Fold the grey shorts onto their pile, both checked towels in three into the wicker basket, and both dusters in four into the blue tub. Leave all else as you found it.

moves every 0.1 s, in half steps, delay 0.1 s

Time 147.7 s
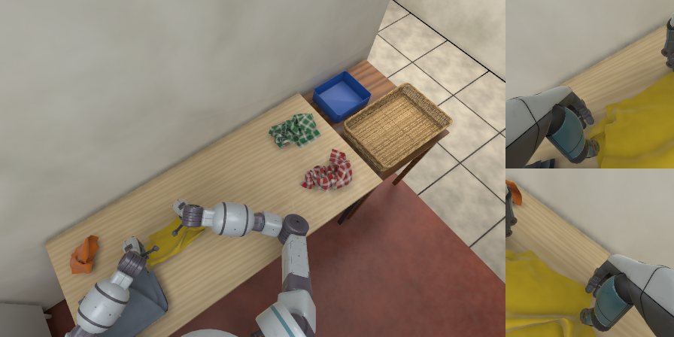C564 R403865359504600494437507577035t521530653i530585655m506585655e528844336 L356865316506600495570492429036t521470653i530415655m506414654e321815195

R490498514495500495500 L489496510495500495500
R491500509495500497500e485488508 L491500507495500497500
R495498507 L495500505498500498500
hold
hold
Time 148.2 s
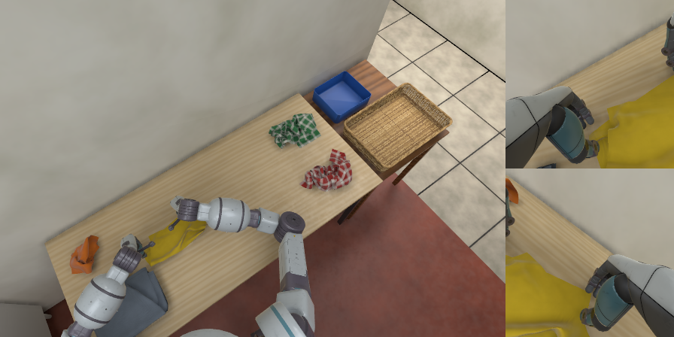C564 R401864362507599491437512577035t521530653i530585655m506585655e524842338 L354864318509599491569488429036t521470653i530415655m506414654e321813198

hold
L500500500
hold
R500500500500500498500
hold
L502500498
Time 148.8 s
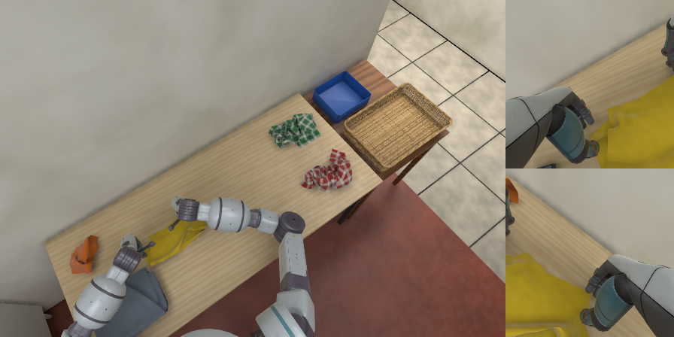C564 R401864362508599491437512577035t521530653i530585655m506585655e524841338 L354864318509599492569488429036t521470653i530415655m506414654e321813198

R500502498 L505500493500502500500
R499504496500498500500 L508502489500506500500
R499504496500496500500 L510502486500506500500
R499506496500496500500 L510504486500506500500
R497506496500496500500 L510504488500506500500
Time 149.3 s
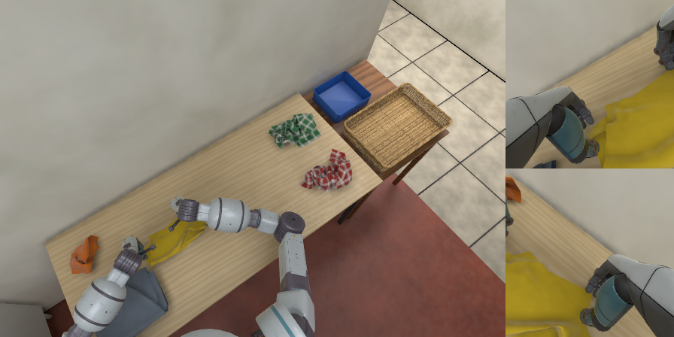C564 R401865361508599491436512576035t521530653i530585655m506585655e524842338 L356864316508599491567488426036t521470653i530415655m506414654e320813196

R498508498500496500500 L510506488500506500500
R500508500500496500500 L507506491500508500500
R502510500 L505508495
R500510500 L504508497500504498500
R500512500 L502512498500504498500
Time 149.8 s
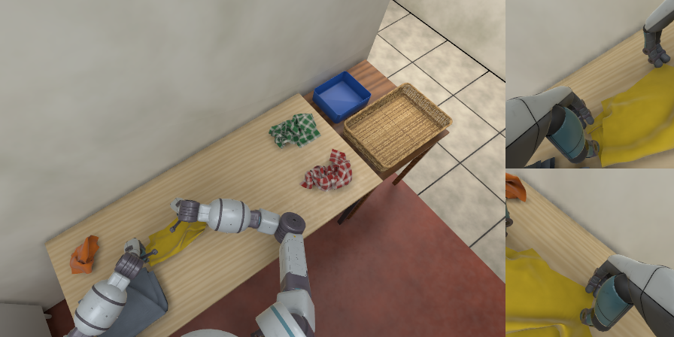C564 R401867361509599491434512574035t521530653i530585655m506585655e524842338 L358866313507599491562488423036t521470653i530415655m506414654e320813193

R500512500 L498516500
R500512500 L500518500
R500510500 L500516500
R500508500 L500512500
hold
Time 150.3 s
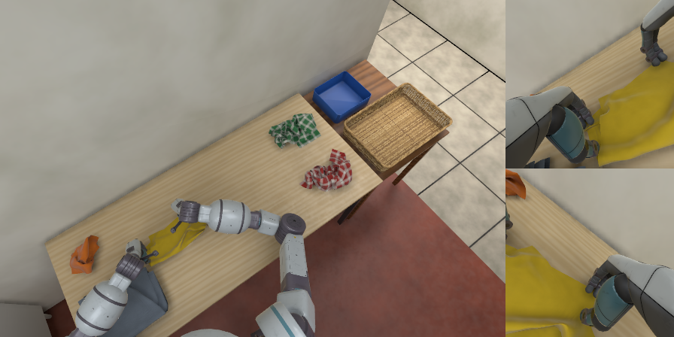C564 R401870361508599491434512574035t521530653i530585655m506585655e525844337 L358870313508599491561488422036t521470653i530415655m506414654e320815192

hold
R500506500500500502500i500501500 L500506500500500502500
R502506500503500504500 L502506498505500505500
R502506498505500503500 L502506498507500505500i500499500e499498492
R502506498505500505500 L502508498507500505500i500498500
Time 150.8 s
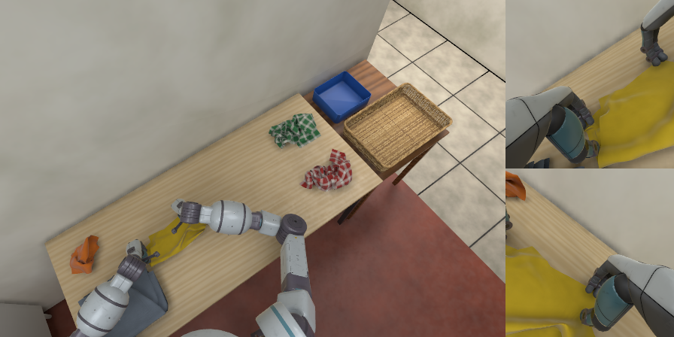C564 R401870361506600493434509574035t521530653i530585654m506585655e526844337 L358870313505600494561492422035t521470653i530415655m506414654e320816192

R502508498505498505500i500502501 L500508498505500505500
R502508500505500503500 L502506498505500505500
Rm500501500
L500506500
Ri500503500
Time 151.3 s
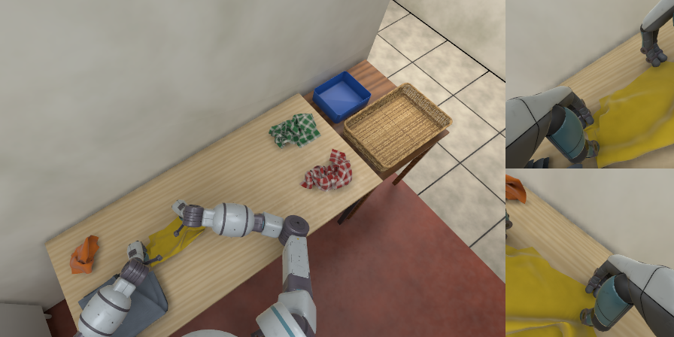C564 R401870361502600497433504574035t521530653i530584655m506586655e529845336 L358871313501600499562498421036t521470653i530415654m506414654e320816190

hold
R500506500t500502500i500499500m500498500 Lt500498500i500500501m500502500
Rt500506500i500497501m500495500 Lt500495500i500504500m500505500
hold
Rt500505500i500495500m500495500 Lt500496500i500505500m500505500
Rt500504500i500493500m500495500 Lt500496500i500504500m500505500
Rt500504500i500493500m500495500 Li500504500m500505500
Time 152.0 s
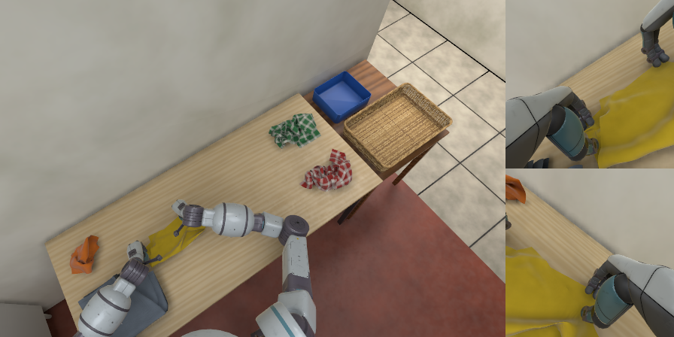C564 R401870361502600497433504574025t521536653i530582655m506581655e529845336 L358871313501600499562498421026t521465653i530418654m506419654e320816190

Rt500504500i500494500m500495500 Lt500496500i500505500m500505500
Rt500505500i500493500m500495500 Lt500496500m500505500
Rt500505500i500493500m500495500 Lt500496500i500505500m500505500
Rt500505500i500493500m500495500 Lt500496500i500505500m500505500
Rt500505500i500493500m500495500 Lt500496500i500505500m500505500
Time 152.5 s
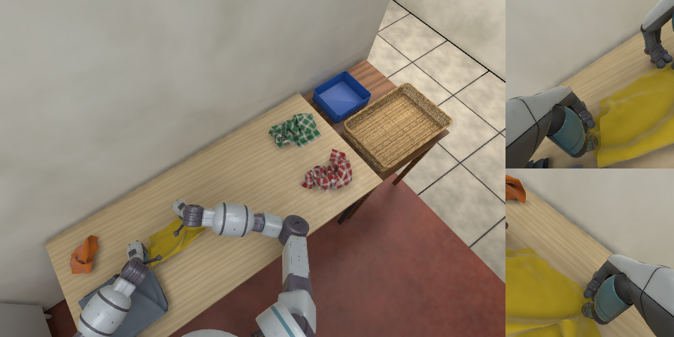C564 R401870361502600497433504574009t522542653i530571655m506572655e529845336 L358871313501600499562498421013t522460653i530425655m506427655e320816190

Rt500505500i500493499m500495500 Lt500496500i500505500m500505500
Rt500505500i500493499m500495500 Lt500496500i500505500m500506500
Rt500506500m500494500 Lt500495500i500505500m500506500
Rt500507499i500498499m500494499 Lt500495500i500505500m500506500
Rt500510497i499493498m500497499 Lt500494500i500506500
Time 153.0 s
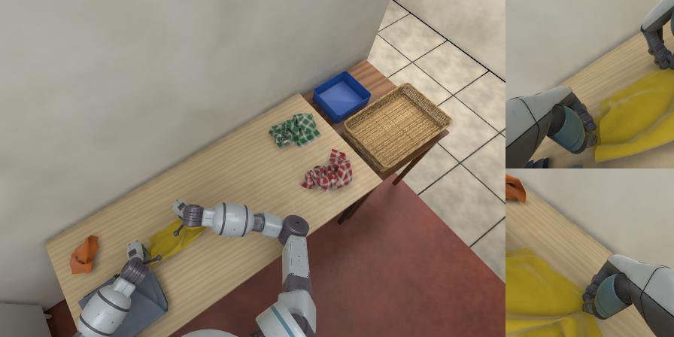C564 R401870361503600497433504574000t522547654i530564655m506564655e528845336 L358870313501600499562498421002t522455654i530432655m506435655e320816190

Rt502523491i499484493m500494496 Lt500493499i500507499m500503499
Rt504534484i498476489m501491494 Lt500492499
Rt505535483i498475488m501490494 Lt501484495i499511496m501506497
Lt503470488i499519492m501511494
Rt506533484m501492496 Lt505461481i498526487m502514492
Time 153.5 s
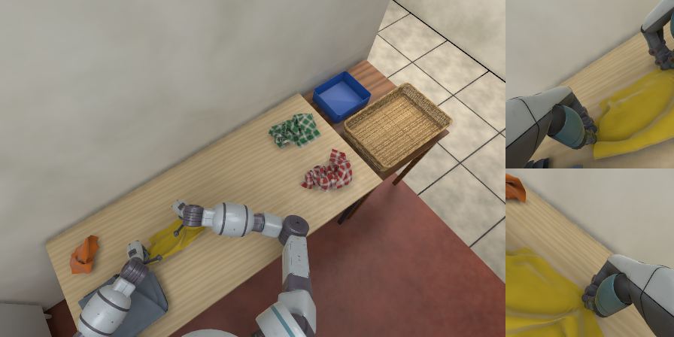C564 R401870361503600497433504574000t520554652i531561655m506559652e528845336 L358870313502600498562498421000t521452654i530437655m505437656e320816190

Li497525488
Lt504465483i496522489
hold
hold
hold
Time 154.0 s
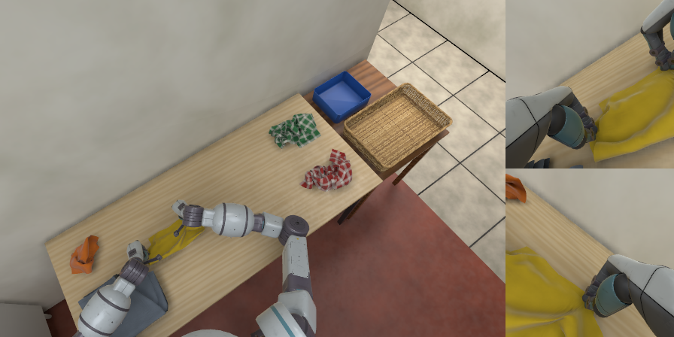C564 R401870361503600497433504574000t520553652i530562655m507560653e528845336 L358870313502600498562498421000t521448653i530439655m511438655e320816190

Li498524488
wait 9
R500500502t505528487i498479491m500495497 L500506498t504471486i498519491m496511493
R500496502t503503497i500500499m499510501 L500500498t502494496i499498499m496495498
R500488500t502478501i501526502m499532504 L498492500t502521501i500473502m498478500
R500480498t501468501i500533501m499537504 L500482502t502531502i501468501m499470503
R500476500t501470502i499524500m500523500 L500478500t501530502i500476500m499480500
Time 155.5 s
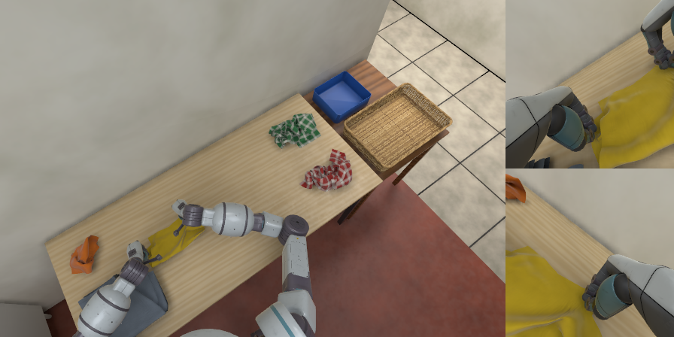C564 R401870361503600497433505574000t521550652i531568655m506572655e528845336 L358870313502600498562497421000t520450652i530431655m507430654e320816190

R500476500t500484500i499513498m500508498 L502476500i499487499m499486499
R502476500502502500500 L498476500500496500500i499495499
R506476501502504502500 L496474501500492500500
R517476504500504502500 L494472503500490500500
R527474506500506502500 L491472505502490502500
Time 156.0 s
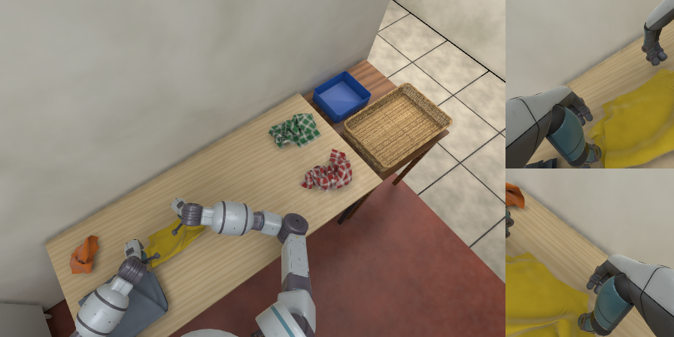C564 R401863361502600498434503575055t522520653i530596655m506596655e528843337 L358863313502600498564498423055t521479654i530404655m506404655e320814191

R536472509502506500500e529482508 L487472508502490502500e498484510
R542472512502506500500 L483470509500490502500
R550470513502506502500 L479468509500490502500
R559470515500506502500 L475470510500490500500
R563468517500506500500 L474468512500490500500
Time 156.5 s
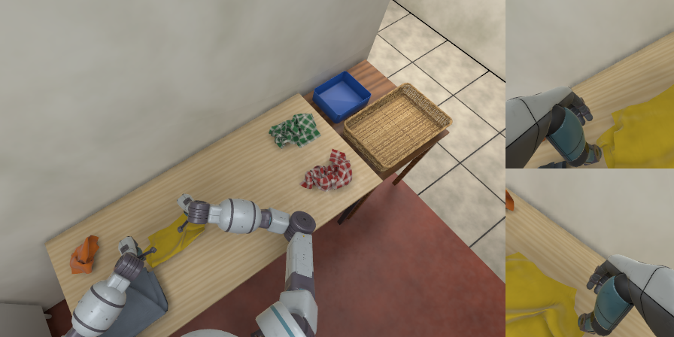C564 R411855363501600499438501579055t521520653i530596655m506596655e536839338 L354855315501600500571499429056t521480654i530404655m506404655e319810194

R563468517502506500500 L474466514500490502500
R555472514 L477472512500490502500
R544480511500504500500 L483478509
R523490507 L490490503500496502500
hold
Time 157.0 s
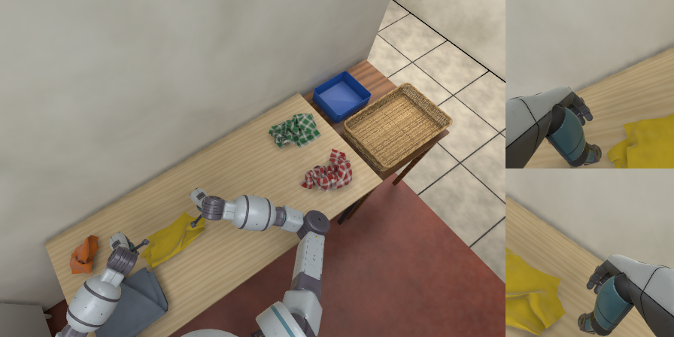C564 R426848367500600500442500582055t521520653i530596655m506596655e550835338 L348848318501600500576500435056t521480654i530404655m506404655e319808197

L498502500500500500500
hold
R500500500
hold
hold
R490506500502500502500
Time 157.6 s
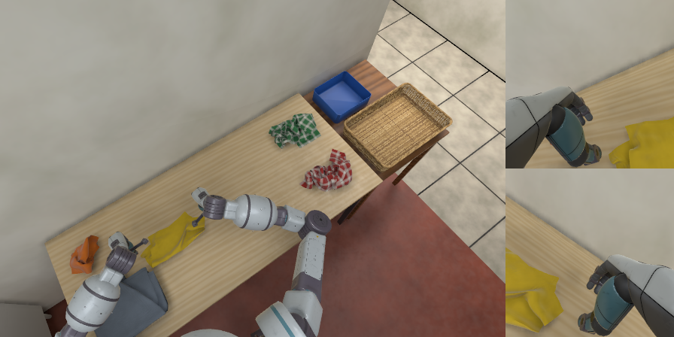C564 R427847367500600500443500582055t521520653i530596655m506596655e550835338 L347847318500600500577500436056t521480654i530404655m506404655e319808197

R479512497507500505500
R471520496509500507500e491512497
R467524495509500507500 Le498494500
R469528497511500508500
R473530496511500508500
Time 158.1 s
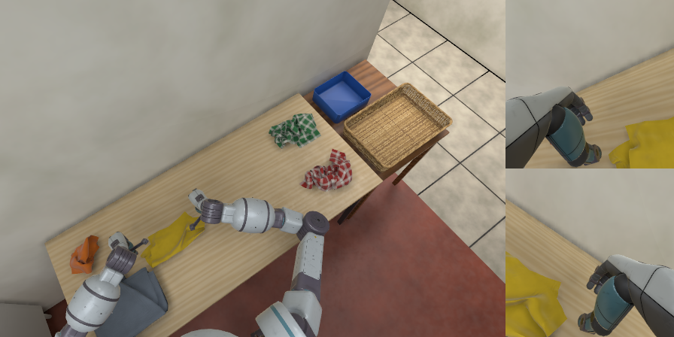C564 R421851367496600505443493582055t521520653i530596655m506596655e548837337 L347848318500600500577500436056t521480654i530404655m506404655e319807197

R479532495511500508500
R483532494509500509500
R487534494509500507500
R491534495509500505500
R495536497
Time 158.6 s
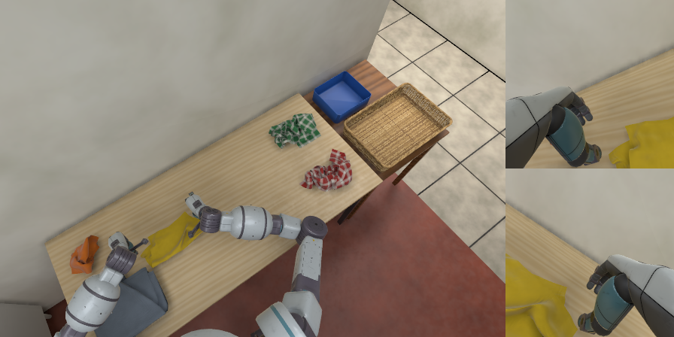C564 R416859366490598515444482581055t521520653i530596655m506596655e548844333 L347847318500600500577500436056t521480654i530404655m506404655e319807197

R499538496502500502500
R500534498500500502500
R500526500
R500516500
hold
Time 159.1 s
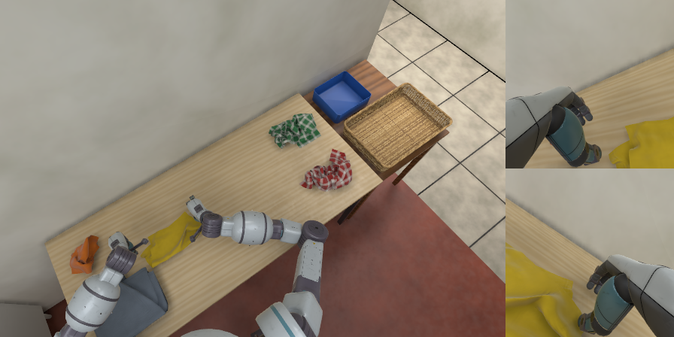C564 R415868366488598517444479580055t521520653i530596655m506596655e549848330 L347847318500600500577500436056t521480654i530404655m506404655e319807197

hold
R504502499t500499500
R510502497
R515502494e520490501
R521502493t500498501e524490498
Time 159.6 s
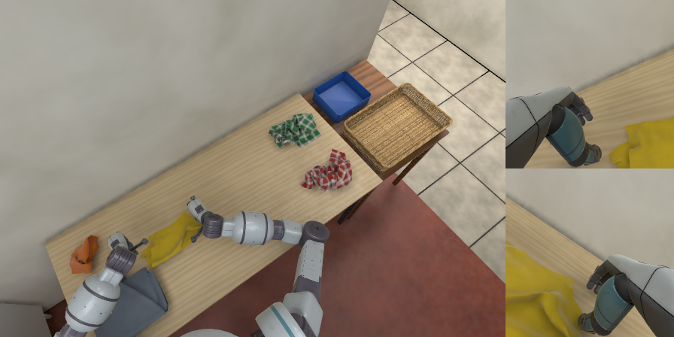C564 R416869365488598517444479580054t522521653i530596655m506596655e550848330 L347848318500600500577500436056t521480654i530404655m506404655e319807197

R525502490t500497501
R528502488
R530504487
R530504487t499496500
R530504487
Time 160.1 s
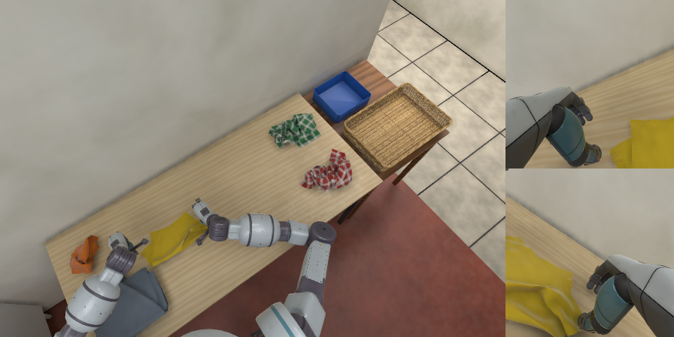C564 R423868362488598517444479580054t522521654i530596655m506596655e557846329 L347847318500600500577500436056t521480654i530404655m506404655e319807197

R532504487
R530504485
R530504485t499496500
R530504483
R532504483e536482495
